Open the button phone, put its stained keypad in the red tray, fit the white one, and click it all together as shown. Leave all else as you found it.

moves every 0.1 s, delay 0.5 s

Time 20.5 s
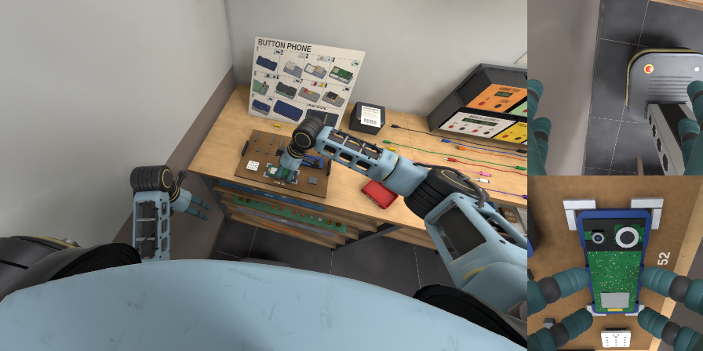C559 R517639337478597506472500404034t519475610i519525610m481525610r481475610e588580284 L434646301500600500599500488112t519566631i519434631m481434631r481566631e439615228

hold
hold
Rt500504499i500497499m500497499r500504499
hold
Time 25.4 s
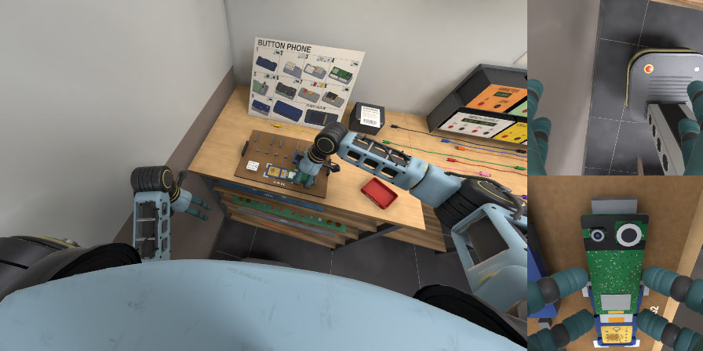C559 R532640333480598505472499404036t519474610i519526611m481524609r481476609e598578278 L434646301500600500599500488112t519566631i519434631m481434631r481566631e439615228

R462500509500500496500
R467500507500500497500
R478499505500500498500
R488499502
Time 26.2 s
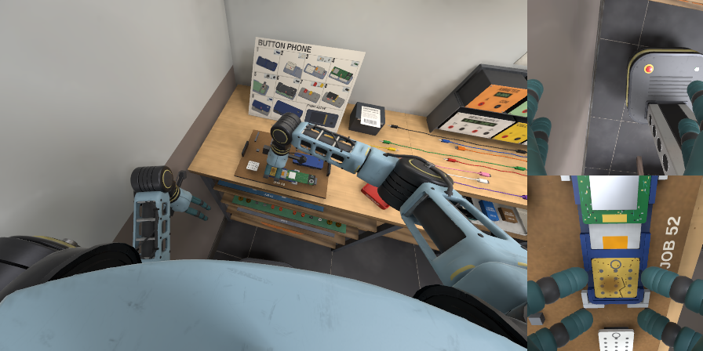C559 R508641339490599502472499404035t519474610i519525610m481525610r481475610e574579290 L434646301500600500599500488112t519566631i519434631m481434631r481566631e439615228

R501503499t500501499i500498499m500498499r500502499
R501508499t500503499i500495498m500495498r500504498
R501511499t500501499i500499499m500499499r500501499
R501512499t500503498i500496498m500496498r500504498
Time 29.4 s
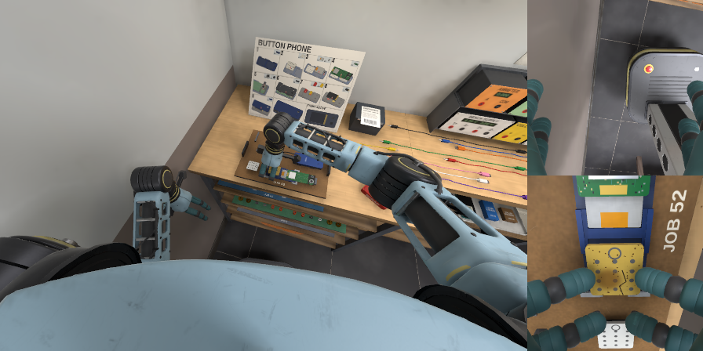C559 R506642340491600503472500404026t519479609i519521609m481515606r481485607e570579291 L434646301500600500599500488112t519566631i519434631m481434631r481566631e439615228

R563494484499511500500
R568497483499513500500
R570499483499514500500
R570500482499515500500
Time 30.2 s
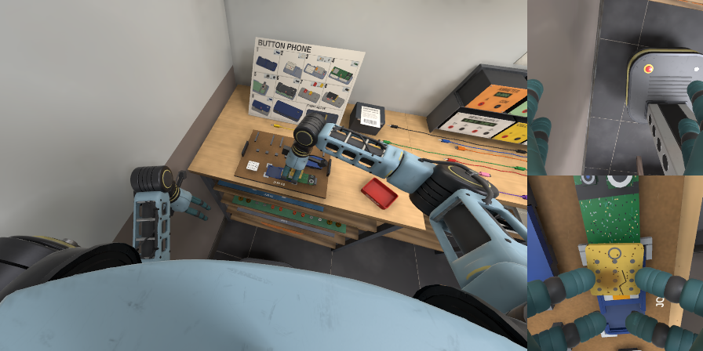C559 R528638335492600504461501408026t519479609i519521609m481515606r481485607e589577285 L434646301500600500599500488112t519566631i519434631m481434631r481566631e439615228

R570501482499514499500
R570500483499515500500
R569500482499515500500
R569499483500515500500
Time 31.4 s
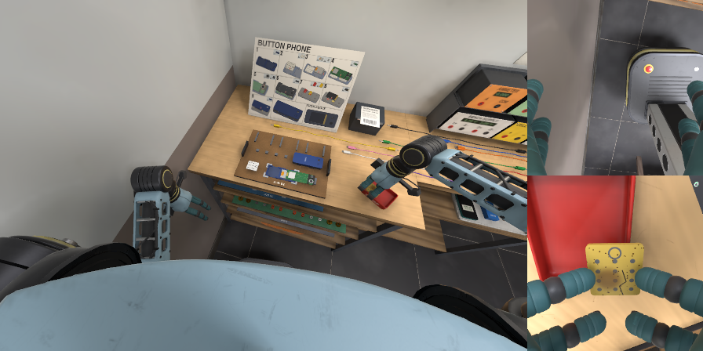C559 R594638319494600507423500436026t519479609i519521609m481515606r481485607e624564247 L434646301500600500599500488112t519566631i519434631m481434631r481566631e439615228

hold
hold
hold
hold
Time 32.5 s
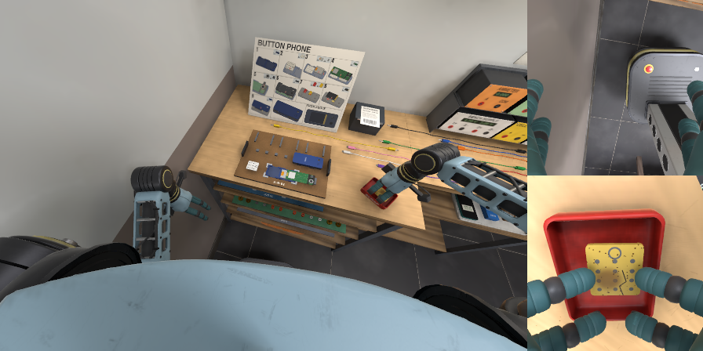C559 R601642317495600507420500440026t519479609i519521609m481515606r481485607e625563244 L434646301500600500599500488112t519566631i519434631m481434631r481566631e439615228

R503512500499498499500
R503512501499498499500
R502509500
hold
hold
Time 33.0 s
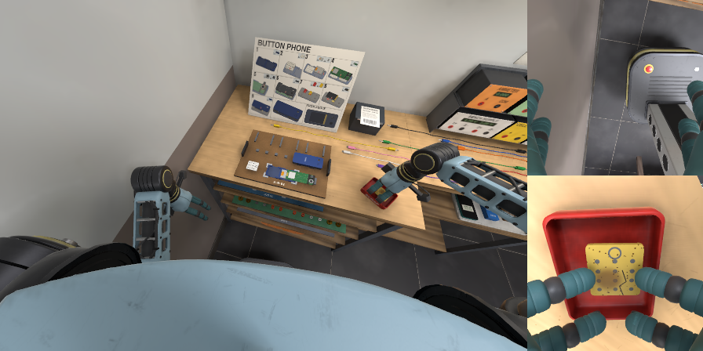C559 R601642318495600507420500440026t519479609i519521609m481515606r481485607e625563244 L434646301500600500599500488112t519566631i519434631m481434631r481566631e439615228

hold
Rt500503499i500495498
Rt500501499i500498499
Rt500499500i500501500m500501500r500499500
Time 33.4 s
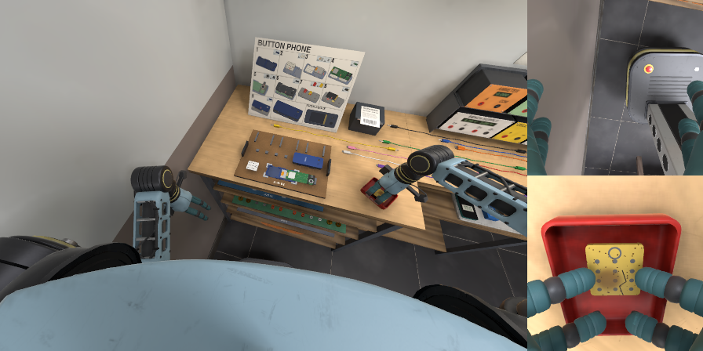C559 R602646318495600506421500439026t519479609i519521609m481515606r481485607e624565245 L434646301500600500599500488112t519566631i519434631m481434631r481566631e439615228

Rt500497500i500503500m500503500r500497500
hold
Rt500499500
R499498500
R499494500i500502501
R498488500i500502501
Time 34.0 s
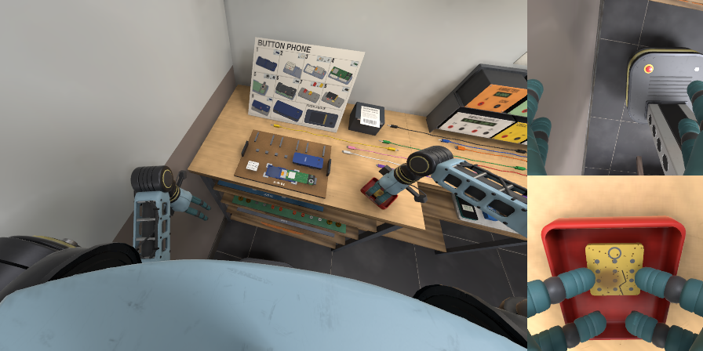C559 R603646318495600506421500439026t519479609i519521609m481515606r481485607e624565245 L434646301500600500599500488112t519566631i519434631m481434631r481566631e439615228

R494480500500499500500i500500501m500503501r500496501
R486477502500498500500i500499500m500504502
R469481506500494500500r500495502e498499511
R451488510500491500500m500503502e493506522
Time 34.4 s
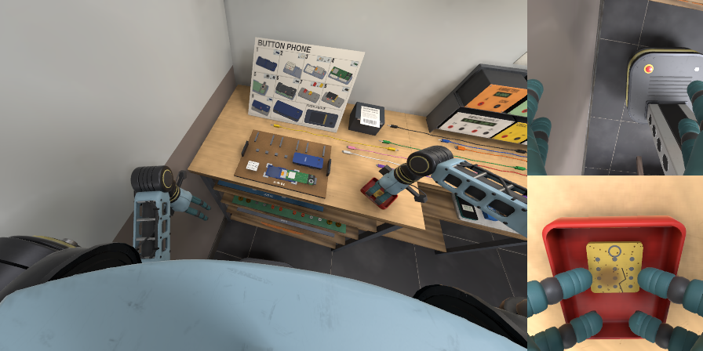C559 R603646318495600506421500439030t519477609i519523609m481518606r481482607e624565245 L434646301500600500599500488112t519566631i519434631m481434631r481566631e439615228

R438494514500489500500
R432496515500488500500
R430497515500488500500
R429497515500487501500
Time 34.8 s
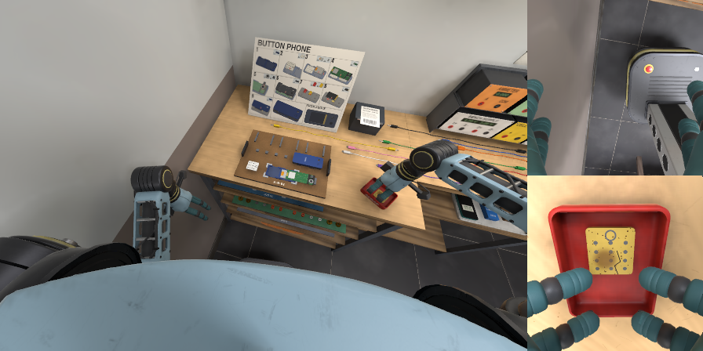C559 R600640319495600506422500438030t519477609i519524610m481521607r481480607e624563245 L434646301500600500599500488112t519566631i519434631m481434631r481566631e439615228

R429497515501487501500
R429498515501487501500
R429498515501487501500
R429498515501487501500
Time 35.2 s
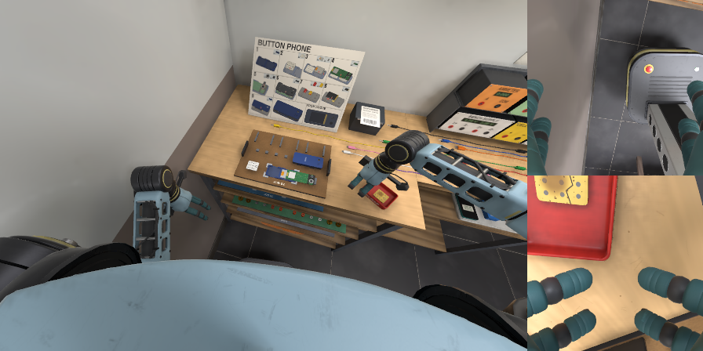C559 R582638323495600505430500429030t519477609i519523609m481523609r481477609e621566253 L434646301500600500599500488112t519566631i519434631m481434631r481566631e439615228

R430498515500488500500e457509540
R430497514501488500500e454506539
R430497514501488500500
R430497514501487501500
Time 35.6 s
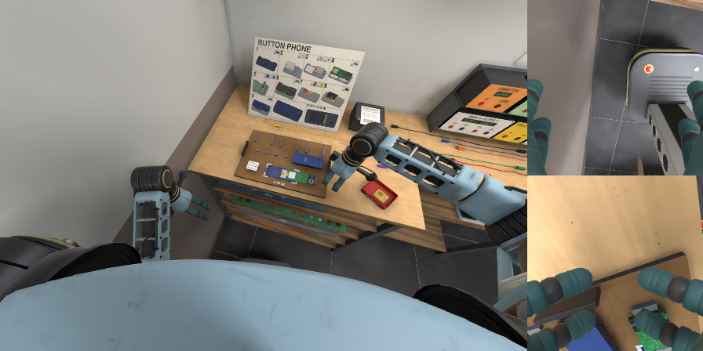C559 R559638328494600505441500419030t519477609i519523609m481523609r481477609e613572266 L434646301500600500599500488112t519566631i519434631m481434631r481566631e439615228

R430497515501487501500
R430498515501487501500
R430499515501489501500
R431501515502491502500
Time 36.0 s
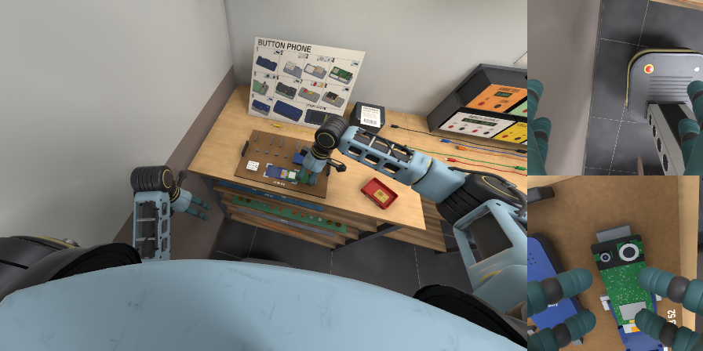C559 R537637333493600504452500412030t519477609i519523609m481523609r481477609e599576279 L434646301500600500599500488112t519566631i519434631m481434631r481566631e439615228

R434503516502494503500
R438505515502496504500
R448506513502498504500
R459505510502499504500
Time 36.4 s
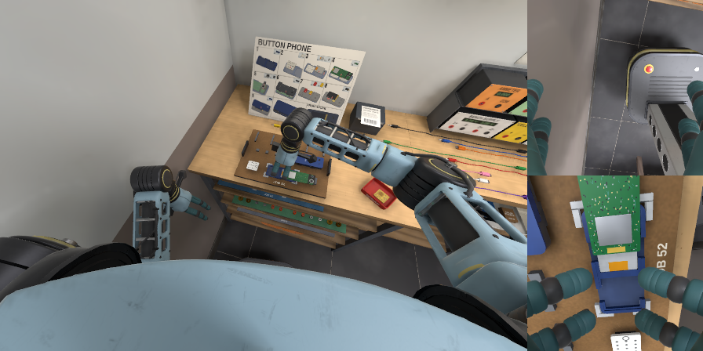C559 R515636338492600502465500406030t519477609i519523609m481523609r481477609e582577289 L434646301500600500599500488112t519566631i519434631m481434631r481566631e439615228

R475503507
R488501503502501502500
hold
hold
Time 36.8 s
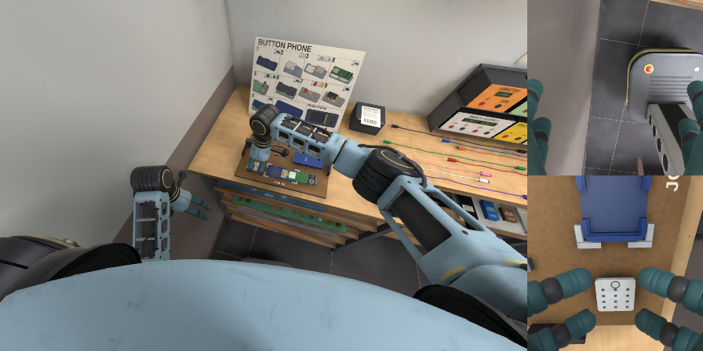C559 R493638343489599502473499404030t519477609i519523609m481523609r481477609e561576293 L434646301500600500599500488112t519566631i519434631m481434631r481566631e440615228

R501500499
hold
hold
hold
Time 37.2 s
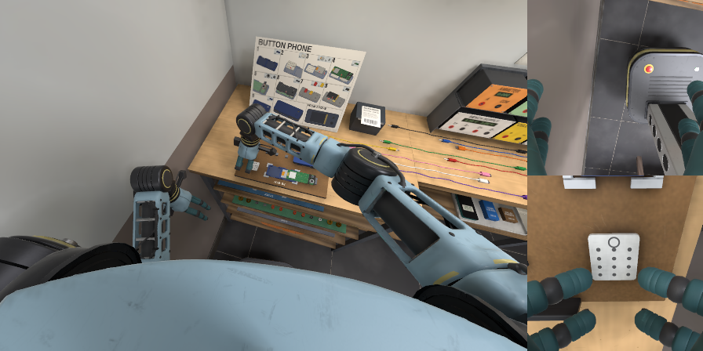C559 R485639346487599503473500404030t519477609i519523609m481523609r481477609e549575293 L435646301500600500599500488112t519566631i519434631m481434631r481566631e440615228

R502500499
R503500499
hold
hold
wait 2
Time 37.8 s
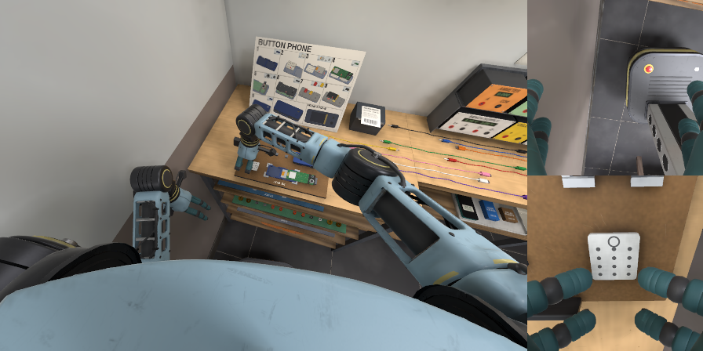C559 R485639346486599504472500404030t519477609i519523609m481523609r481477609e549575293 L434646301500600500599500488112t519566631i519434631m481434631r481566631e440615228

R501503499t500498501i500501500m500502501r500498501
R501507499
R500511499m500502500
R500511499m500501500
R500508499
hold
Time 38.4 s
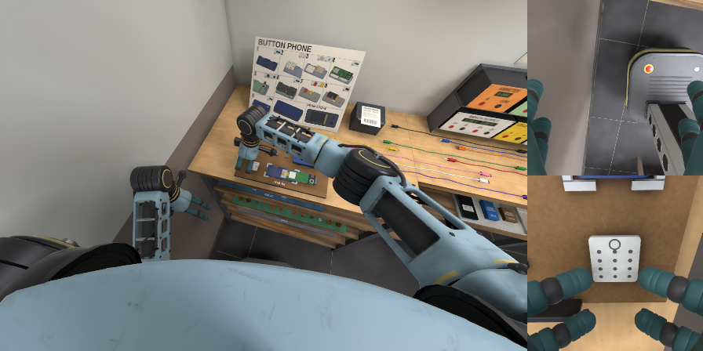C559 R485639346486599504472500404030t519477609i519523609m481523609r481477609e550575293 L434646301500600500599500488112t519566631i519434631m481434631r481566631e440615228

R501501499
hold
hold
Rt500504500i500495500m500495500r500505500
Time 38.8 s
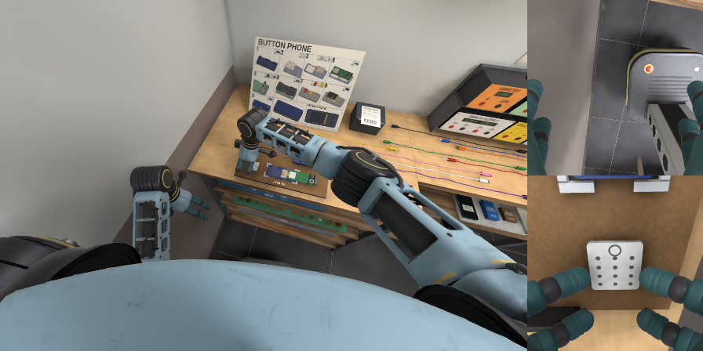C559 R485642346486599504472500404032t519476610i519524609m481525609r481476609e549576292 L434646301500600500599500488112t519566631i519434631m481434631r481566631e440615228

hold
Rt500506500i500499500m500495500r500505500
Rt500502499i500498499m500499499r500501499
Rt500503498i500495498m500496498r500504498
Rt500504497i500493497m500495497r500505497
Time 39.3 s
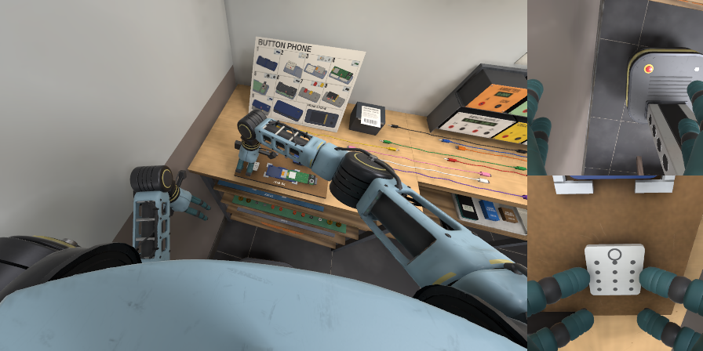C559 R485643346486599504472500404032t519476610i519524609m481525609r481476610e548577292 L434646301500600500599500488112t519566631i519434631m481434631r481566631e440615228

R501499499t500504498
R501495499
R507494498
R517494495
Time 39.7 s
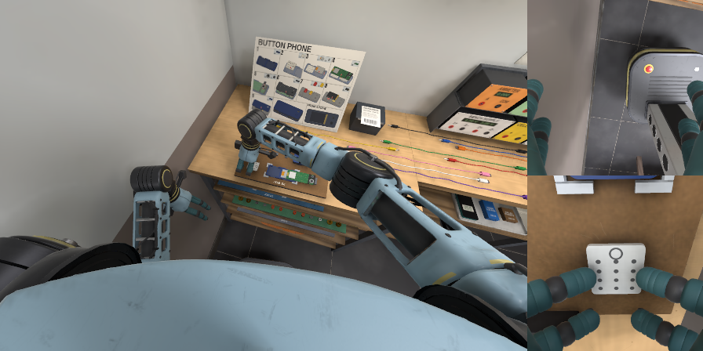C559 R485643346486599504472500404026t519480609i519522609m481520609r481480609e548576292 L434646301500600500599500488112t519566631i519434631m481434631r481566631e440615228

R530497490e538503502
R543499486
R547500485
R545501486
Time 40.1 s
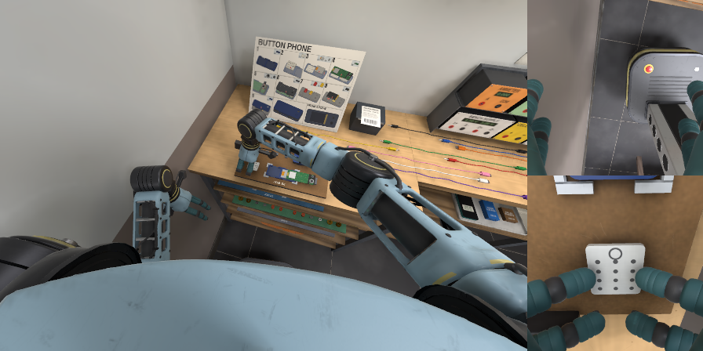C559 R485643346486599504472500404026t519480609i519521609m481515607r481485607e548576292 L434646301500600500599500488112t519566631i519434631m481434631r481566631e440615228

R534501489
R520500493
hold
hold
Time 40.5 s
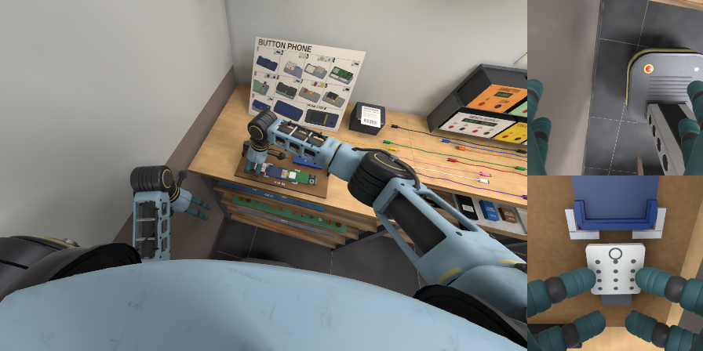C559 R494642343486599505472501404026t519480609i519521609m481515606r481485607e559578293 L434646301500600500599500488112t519566631i519434631m481434631r481566631e440615228

hold
hold
R501500499498500502500
R501500499497500504500
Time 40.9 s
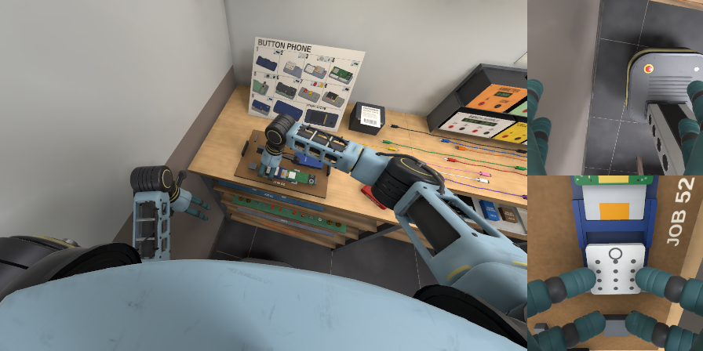C559 R504642341486599505472501404026t519480609i519521609m481515606r481485607e571579291 L434646301500600500599500488112t519566631i519434631m481434631r481566631e439615228

R502501499496500506500
R502501499496500507500
hold
R501502498498500503500
